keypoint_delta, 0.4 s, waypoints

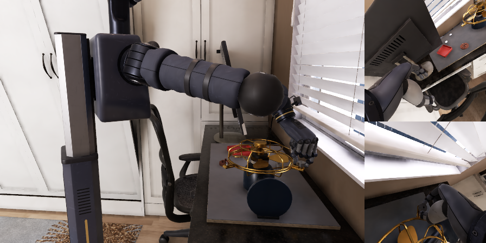R 364 310 746, 1 100 1, 54 0 -84, 10, tips 13 29 124, 15 62 125, 7 45 62, -10 43 56, -22 42 51. L -50 129 1359, 0 100 0, -100 0 8, 56, tips 15 -11 125, 24 -82 125, 6 -82 125, -10 -40 66, -22 -39 59. Base. Camera 454, 0 23 97, 100 2 0

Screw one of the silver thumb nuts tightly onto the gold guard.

R501500502511501491488500501t506512497i501494498m500499501r500500500l501499501 L501500500495501500504501500t500500500i500500500m500500500r500500500l500500500 B500500500
